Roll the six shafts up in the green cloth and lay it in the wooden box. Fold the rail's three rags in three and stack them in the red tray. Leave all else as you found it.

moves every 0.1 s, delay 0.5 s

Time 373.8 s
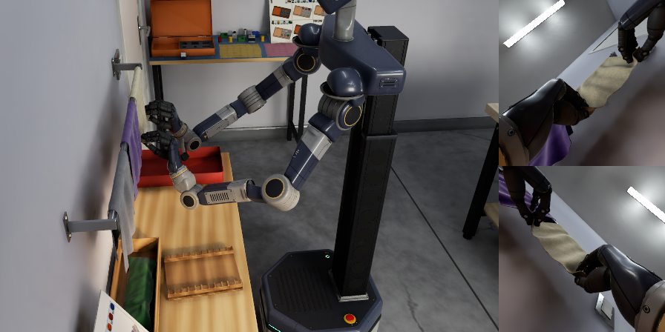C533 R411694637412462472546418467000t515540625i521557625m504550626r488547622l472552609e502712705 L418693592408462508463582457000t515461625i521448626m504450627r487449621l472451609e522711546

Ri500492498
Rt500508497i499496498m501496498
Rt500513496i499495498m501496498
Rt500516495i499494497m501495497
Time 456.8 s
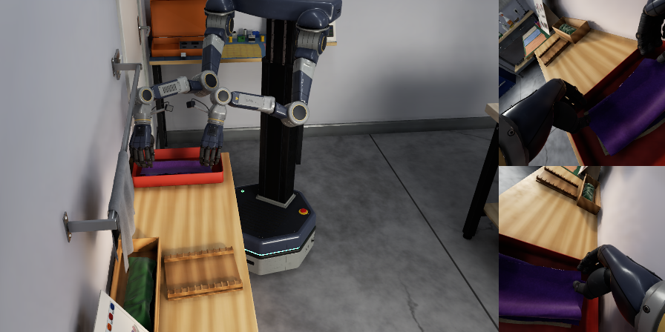C533 R410742638514599497488499401022t515528624i521566625m504565626r487566621l473567610e457704721 L459742642486599501513501599023t515472624i521434626m504434625r488434621l472432609e544716683

R500482517485500502500 L499482519484503503500
R499481522484500502500 L498481522484504504500e505504504
R498481525484500502500 L498481524485504504500e504503503
R499483524485500502500 L498483524486503504500e502503504
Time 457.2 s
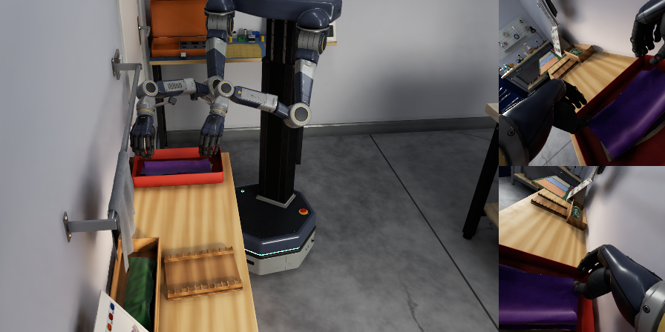C533 R410735640511596476487477404022t515528624i521566625m504565626r487566621l473567610e462710725 L458735645483596480516523596023t515472624i521434626m504434625r488434621l472432609e546718685

R500485522487500502500 L498485523487503504500
R499489518491500501500e504506508 L498489517490503502500
R500493512494499501500 L499493511494502501500
R500496506 L500496505
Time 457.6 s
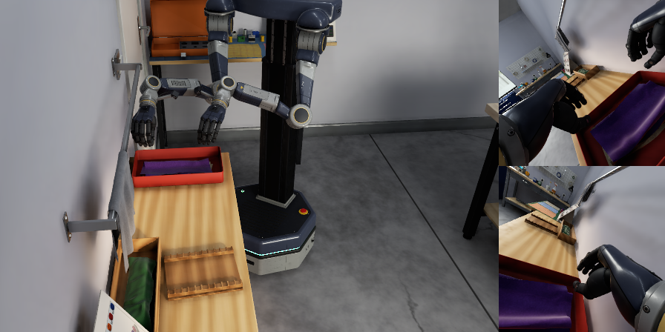C533 R408725647507586450488451414022t515528624i521566625m504565626r487566621l473567610e467719734 L456725652475586456520549585023t515472624i521434626m504434625r488434621l472432609e548721688

hold
hold
hold
hold
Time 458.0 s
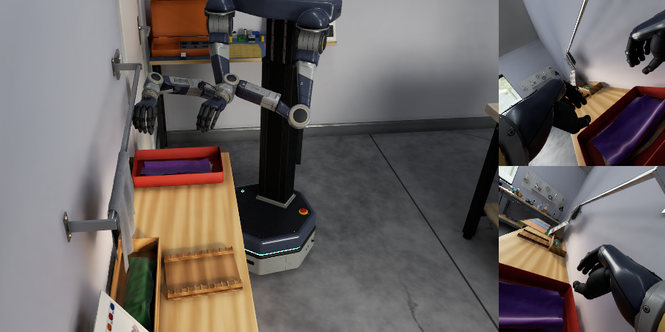C533 R408719655505577436490437423022t515528624i521566625m504565626r487566621l473567610e469723739 L455719660470577443521563574023t515472624i521434626m504434625r488434621l472432609e548722689

B501504498
B503508496
L502500500500500501500 B504512494
B506515493
B507519491
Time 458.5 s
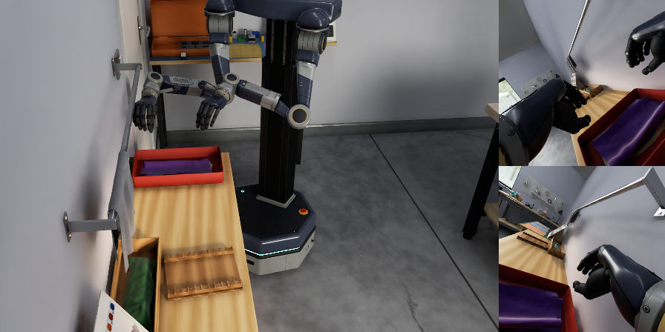C533 R408719656505576435490436424022t515528624i521566625m504565626r487566621l473567610e469723740 L455719661470576442521564574023t515472624i521434626m504434625r488434621l472432609e548722689

B508523489
B509527487
B511531485
B513534483
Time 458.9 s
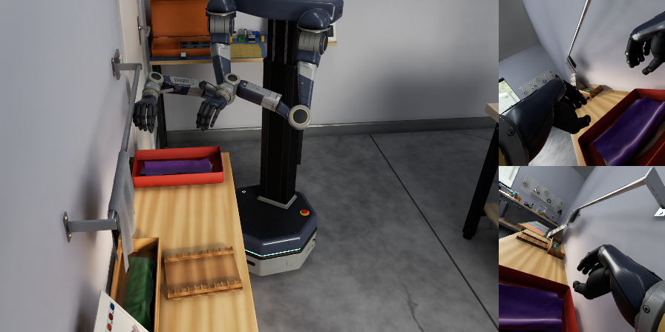C533 R408719655505576435489436424022t515528624i521566625m504565626r487566621l473567610e472723737 L456719659469576443522564573023t515472624i521434626m504434625r488434621l472432609e550722685

B514537481
B515540480
B516544479
B517547477
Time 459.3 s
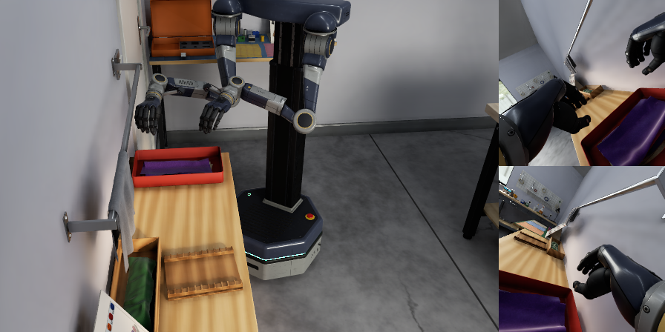C533 R412719650502576435487436425022t515528624i521566625m504565626r487566621l473567610e479723729 L459719653467576444524564573023t515472624i521434626m504434625r488434621l472432609e555722675

B519550475
B520552474
B521555473
B521557472
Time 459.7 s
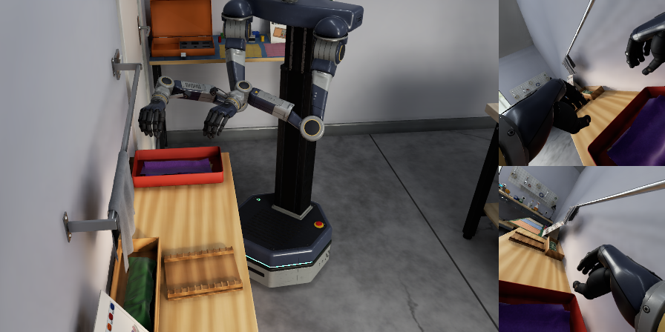C533 R416719643498576435482436426022t515528624i521566625m504565626r487566621l473567610e488723718 L464719643463576446528564571023t515472624i521434626m504434625r488434621l472432609e561722659

B522559470
B523561469
B524563469
B525565468
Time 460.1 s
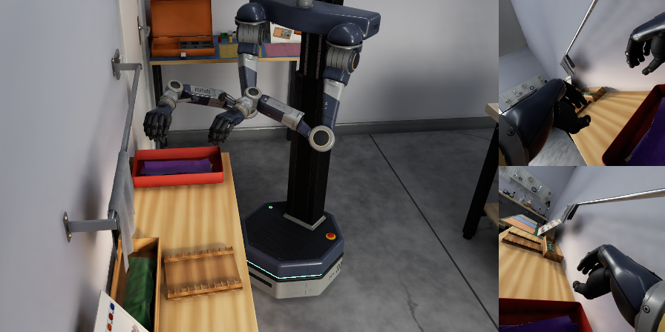C533 R422719633493576435477436427022t515528624i521566625m504565626r487566621l473567610e500723702 L470719630459576449534564569023t515472624i521434626m504434625r488434621l472432609e567722638

B526566467
B526567467
R501499500 B526568466
B527570466
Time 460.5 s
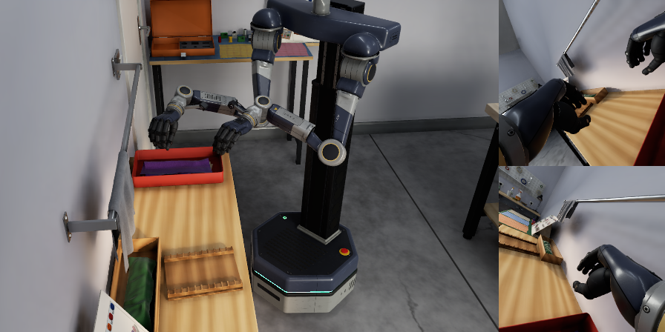C533 R428718622487576436470436430022t515528624i521566625m504565626r487566621l473567610e511723682 L475719614455576453540564565023t515472624i521434626m504434625r488434621l472432609e573722612

B527570465
B527570465
B527570465
B527570465
